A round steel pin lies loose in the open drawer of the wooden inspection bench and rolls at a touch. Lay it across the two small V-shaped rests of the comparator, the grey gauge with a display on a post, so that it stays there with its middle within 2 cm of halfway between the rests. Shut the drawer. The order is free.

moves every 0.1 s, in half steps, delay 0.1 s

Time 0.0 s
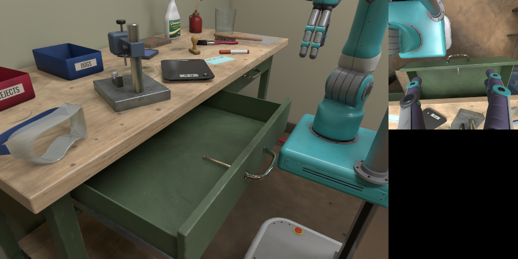C530 R563530395500600500446500416106t500437622i510562623m490562623e611492435

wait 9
R498500501500502500500t500501500i500499500m500499500
R492506503500510500500t500509500i500491500m500491500
R486512507500524500500t500512500i500488500m500488500
R476522511500540500500t500511500i500489500m500489500
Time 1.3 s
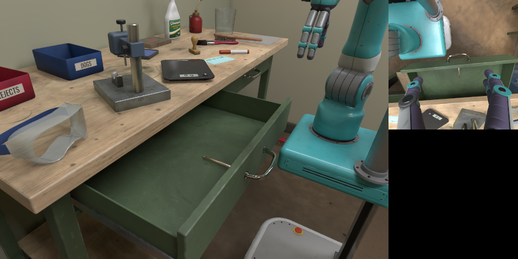C530 R562531395500600500442500419102t500441623i510557624m490557624e611492435

R467530514500554500500t500509499i500490499m500490499
R458536518500568500500t500507499i500490497m500490497
R451542522500580500500t500506499i500489494m500489494
R449544523500584500500t500506499i500487489m500487489
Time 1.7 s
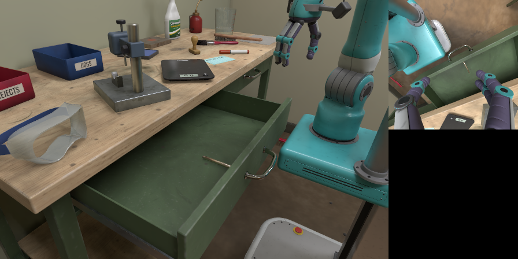C530 R553539399501600500409501459074t500454622i510542621m490542621e608492433

R449544523501584502500t500507496i500488488m500488488
R449546523501584502500t500507493i500489491m500489491
R446546522501584502500t500508490i500490495m500490495
R446544522501586502500t500511489i500490498m500490498
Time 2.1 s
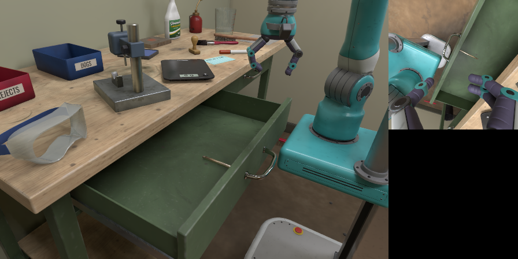C530 R543548404501600500401501513053t500461617i510529610m490529610e603493432

R449544523501586502500t500509492i500489499m500489499
R449546523500586500500t500507496i500495500m500495500
R449544523500584500500t500505499i500495500m500495500
R448544521501584502500t500505500
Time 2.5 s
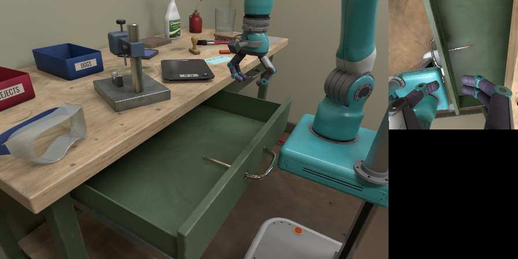C530 R530559410501600500434501575032t500472608i510519609m490519609e592495429

R448546521501586502500t500510500
R449544523501586502500t500505499
R449546523501584502500t500508497i500496498m500496498
R453556522501582502500t500502500i500499500m500499500
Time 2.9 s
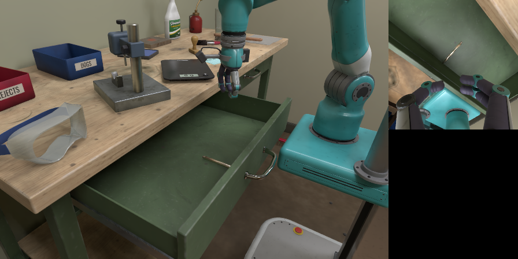C530 R520568414501600500485500599023t500479608i510517609m490517609e584498429

R456568518501576502500t500503499i500497499m500497499
R469582514500558500500t500501502i500502501m500502501
R482592509500542500500
R492598503501528502500t500500501
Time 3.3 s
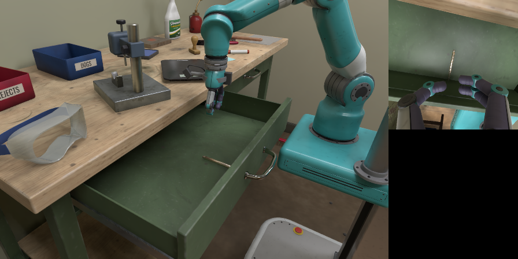C530 R512586418501600500537500593019t500482608i510516609m490516609e571505429

R498600501501520502500
R500596500501514502500
R500588500500512500500
R500568500500510500500
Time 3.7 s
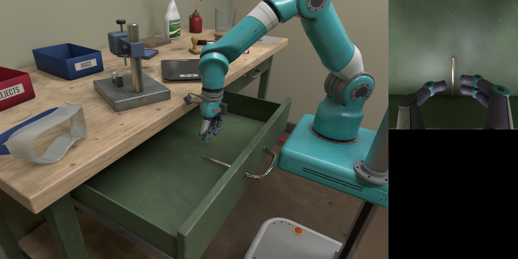C530 R511605418500600500547500588020t500482608i510517609m490517609e565509427

R500546500
R503522501501502502500
hold
R500500500
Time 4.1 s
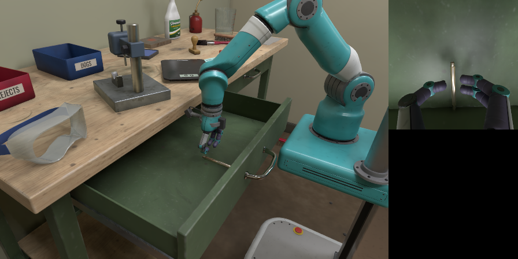C530 R511614418500600500551500586020t500482608i510517609m490517609e560514426

hold
R500502500
R500512500
R502526499498502501500
R502536499
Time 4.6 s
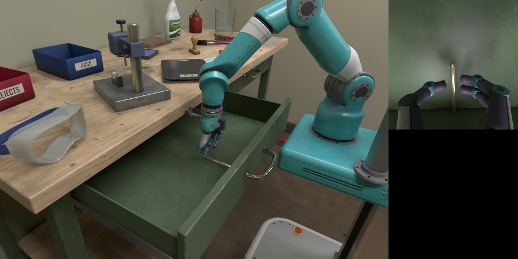C530 R511615418500600500551500586020t500482608i510517609m490517609e560514426

R503536501500500500500
R503530501
R502520499
R500514500
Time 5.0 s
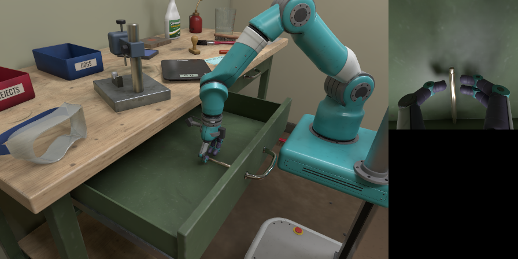C530 R512622418500600500551500586020t500482608i510517609m490517609e556518426

R500512500
hold
hold
hold
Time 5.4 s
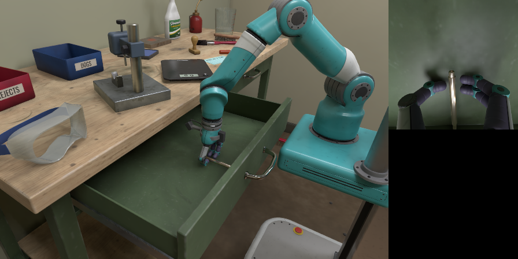C530 R512624418500600500551500586020t500482608i510517609m490517609e556519426

R500502500
R500504500
hold
R500504500
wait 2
Rt500505500i500495500m500495500
R500502500
hold
Rt500503500i500496500m500496500
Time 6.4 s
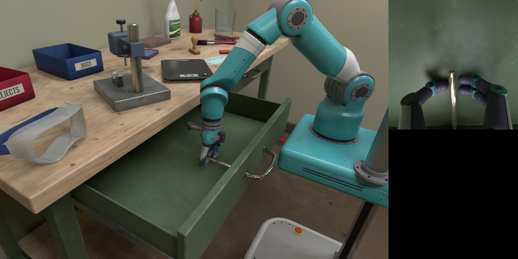C530 R512625418500600500551500586012t500487608i510513609m490513609e556519426

Ri500496501m500496501
Rt500502501i500496501m500496501
Rt500498500i500500501m500498500
Rt500504497i500496498m500497498
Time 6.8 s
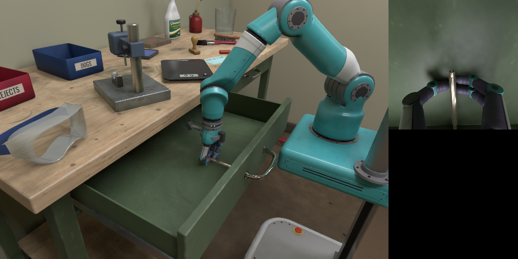C530 R512624418500600500551500586009t500487608i510510609m490510609e556519426

Rt500510493i500492495m500492495
Rt500515490i500489493m500489493
R498496501
R498492501t500513492i500488494m500488494
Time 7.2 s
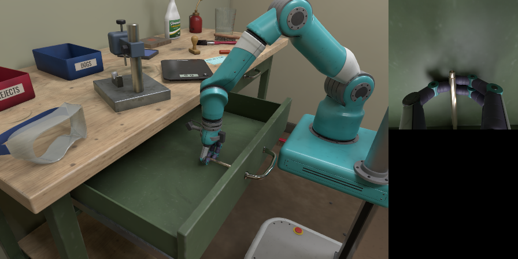C530 R512625418500600500551500586005t500490606i510509608m490509608e555519426

R499486503t500513492
R499482503i500488493m500488493
R498476501
R498472501
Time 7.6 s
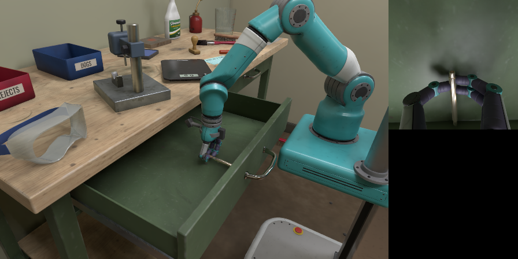C530 R512621418500600500551500586005t500490607i510509608m490509609e557518426

R498468501
R497468503
R499482503
R500494500
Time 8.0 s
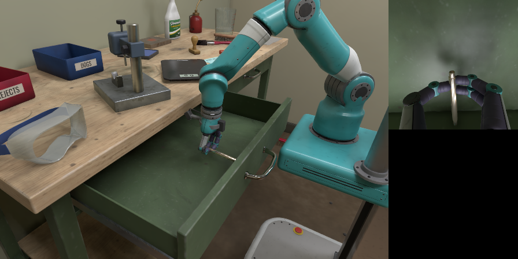C530 R511615418500600500551500586005t500490607i510509608m490509609e559515427

hold
hold
R500478500499498498500
R500454500499494498500
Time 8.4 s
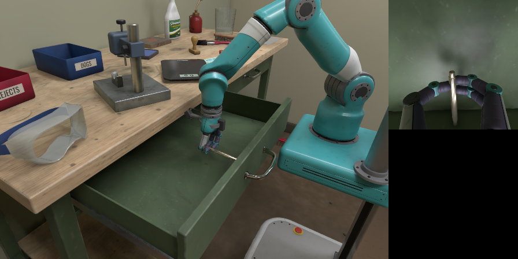C530 R511615418500600500551500586005t500490607i510509608m490509609e560514427

R500426500500490500500
R501406502500486500500
R500392500500484500500
R499386503500484500500
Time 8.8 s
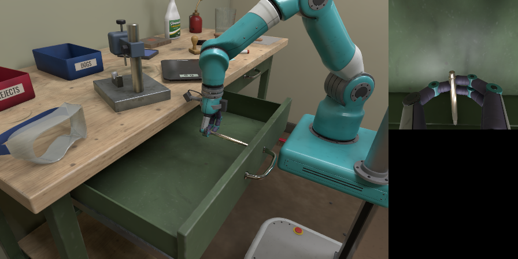C530 R511597418500600500543500590005t500490607i510509608m490509609e566508428

R498386505499478498500
R497394510497466499500
R491420522496448500500t500513492m500487492
R487452535493430498500
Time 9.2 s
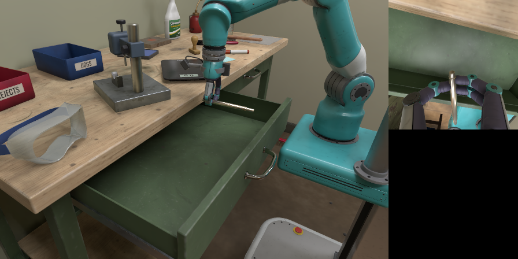C530 R510574420499600498523502597005t500490607i510509608m490509609e574503430

R483478540490422497500
R481492541490420497500
R484496542490420495500
R484496542492420495500
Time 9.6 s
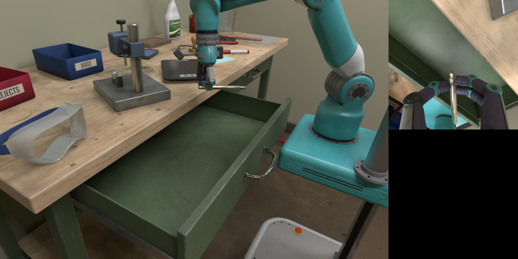C530 R507569429505600492460510591005t500490607i510509608m490509609e569506435

R481496541493420494500
R483496540493420492500
R483498540495420491500
R483496540497420491500
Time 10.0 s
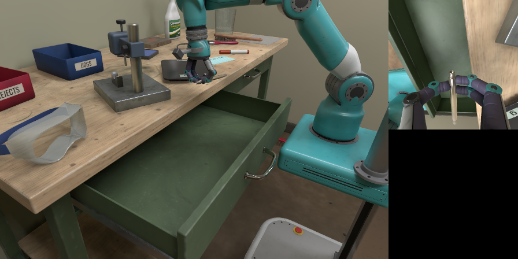C530 R503568438515599493417517553005t500490607i510509608m490509609e560513439

R482496539498422490500
R484496538498422490500
R485498535500428489500
R486498533501432491500
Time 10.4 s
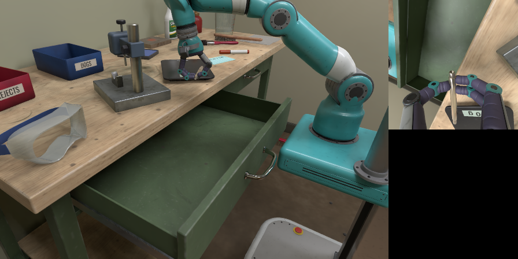C530 R500567446523597501403523506005t500490607i510509608m490509609e553522440

R488498530502434493500
R488496530504436492500
R488496530505436492500e482540496
R488496530505436492500e492520495
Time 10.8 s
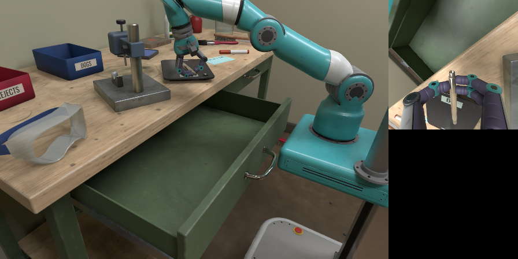C530 R497566454525595517415529456005t500490607i510509608m490509609e545534440

R488496530506438493500e509488495
R488496532507438495500i500488494m500487491e522462496
R487494535507432495500
R486494537509426497500
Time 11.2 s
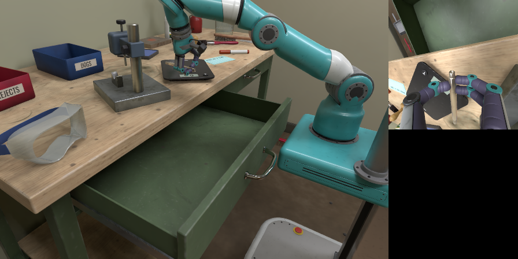C530 R495566460519594529441535427005t500490607i510509608m490509609e547531440

R486496537510422498500
R486494537511420500500
R487494539511420500500
R487494541510420503500
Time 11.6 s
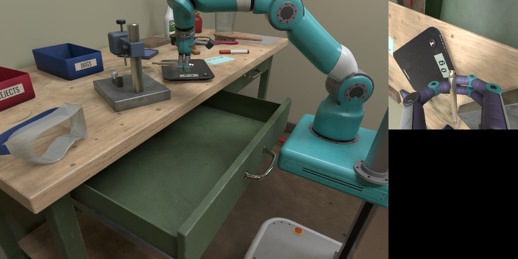C530 R491565470496590543498543410005t500490607i510509609m490509609e559515440

R488494543508422505500
R489494538508426505500
R484500527508438504500
R480504516506454504500
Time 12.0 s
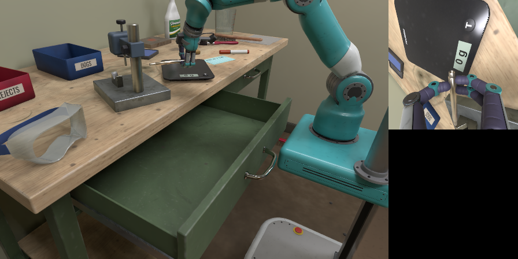C530 R487564478471587539543548424005t500490607i510509609m490509609e568507444

R477510500503474503500
R477514489
R483510489
hold
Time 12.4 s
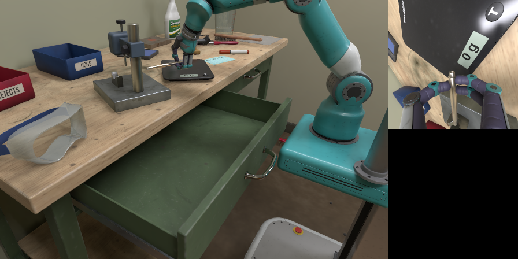C530 R483567477466587537551550430005t500489607i510509609m490509609e567508444

hold
R503498501499500503500
hold
hold
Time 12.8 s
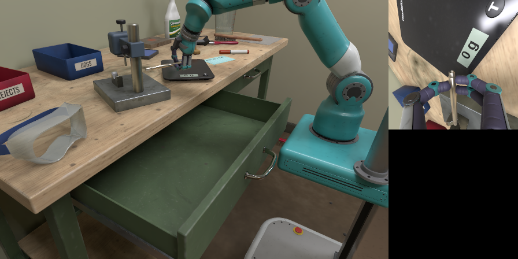C530 R483567477465586537551550430005t500489607i510509609m490509609e566508444

R486500492
R472500483498500501500
R464500477
R462500471
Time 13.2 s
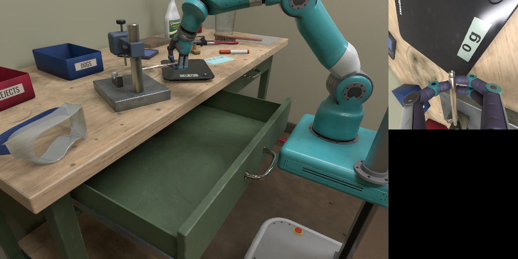C530 R479567474465587536551550429005t500490607i510509609m490509609e564510444

R459500470
R459500470
R459500470
R460500472499500503500
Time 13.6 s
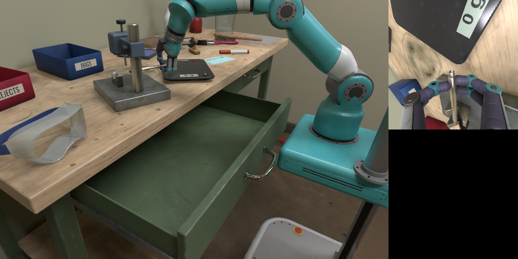C530 R469567467465587536551550429005t500489607i510509609m490509609e554520441

R468502476498498505500
R474502482498496505500
R479502484496496506500
R480504486496496506500
